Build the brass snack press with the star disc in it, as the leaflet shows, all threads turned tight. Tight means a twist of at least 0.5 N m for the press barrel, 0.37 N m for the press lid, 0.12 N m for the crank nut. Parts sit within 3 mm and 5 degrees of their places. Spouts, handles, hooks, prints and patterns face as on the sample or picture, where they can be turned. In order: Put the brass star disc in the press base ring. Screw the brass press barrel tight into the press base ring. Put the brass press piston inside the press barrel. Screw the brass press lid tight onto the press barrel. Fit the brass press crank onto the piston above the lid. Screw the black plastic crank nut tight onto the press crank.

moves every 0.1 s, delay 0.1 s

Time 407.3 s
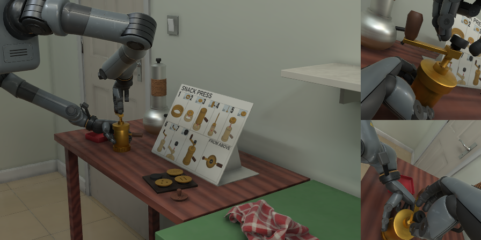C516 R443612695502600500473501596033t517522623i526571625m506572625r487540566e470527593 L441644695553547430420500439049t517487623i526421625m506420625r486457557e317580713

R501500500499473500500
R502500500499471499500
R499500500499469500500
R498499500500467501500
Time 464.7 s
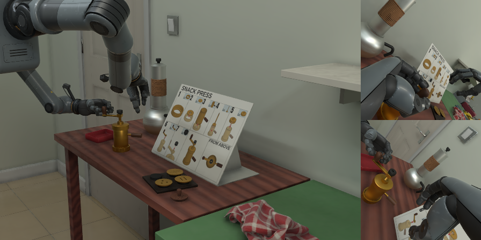C516 R464601661516597516513481597044t516517623i526577625m506577624r487540566e453515552 L423614699547504412412499453020t517469624i525432625m506433625r486457557e318553739

Lt500519500i502484500m500484500r500501505
Lt500515500i501488500m500488500r500501505
Li501494500m500494500r500501505
hold
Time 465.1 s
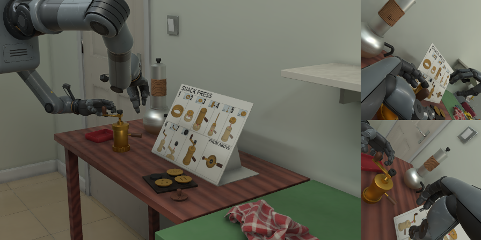C516 R464601661516597516513481597044t516517623i526577625m506577624r487540566e453515552 L423614699547504412412499453057t517489624i527416625m506416625r487459564e318553739

hold
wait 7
L498500503
L496500508
L493499515
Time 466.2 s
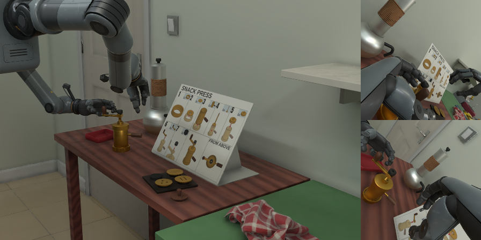C516 R464601661516597516513481597044t516517623i526577625m506577624r487540566e453515552 L423614700547504412412499453060t517491624i527415625m506415625r487459566e317552739

L489499521
L484499526500498500500
L479498528500494500500
L476497528501491500500
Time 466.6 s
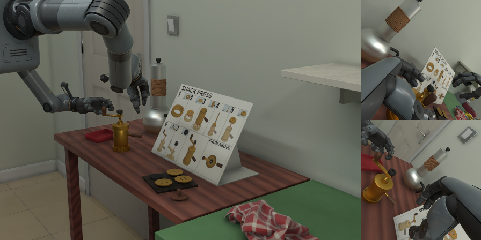C516 R465601661516597516513481597044t516517623i526577625m506577624r487540566e453515552 L419614707548504412412499452060t517491624i527415625m506415625r487459566e315550740

L474496527500488499500e472490501
L478496522499488499500
L485497515499491500500
L492499508500496500500
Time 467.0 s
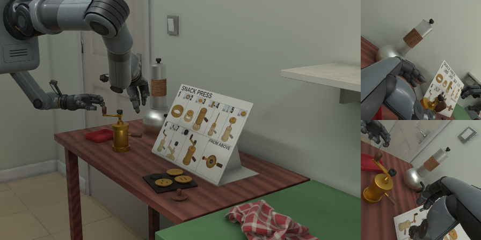C516 R464601661516597516513481597044t516517623i526577625m506577624r487540566e453515552 L409613719561504421421500439060t517491624i527415625m506415625r487459566e304546741

L497500503
hold
hold
hold
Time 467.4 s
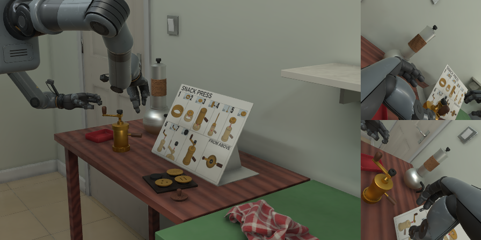C516 R464601661516597516513481597044t516517623i526577625m506577624r487540566e453515552 L407612721564504423423500436060t517491624i527415625m506415625r487459566e301545740

hold
hold
hold
hold
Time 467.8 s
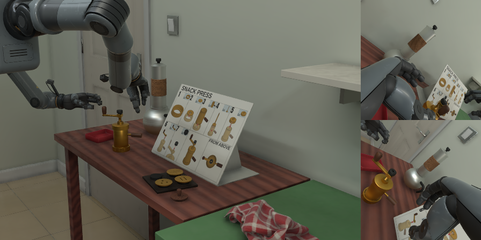C516 R464601661516597516513481597044t516517623i526577625m506577624r487540566e453515552 L407612721564504423423500436060t517491624i527415625m506415625r487459566e301545740

hold
hold
hold
hold
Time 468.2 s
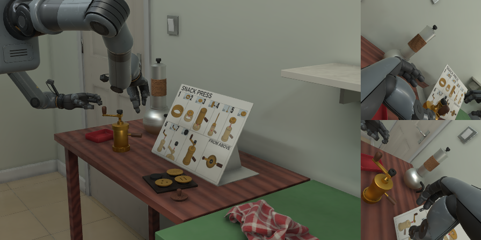C516 R464601661516597516513481597044t516517623i526577625m506577624r487540566e453515552 L407612721564504423423500436060t517491624i527415625m506415625r487459566e301545740

done
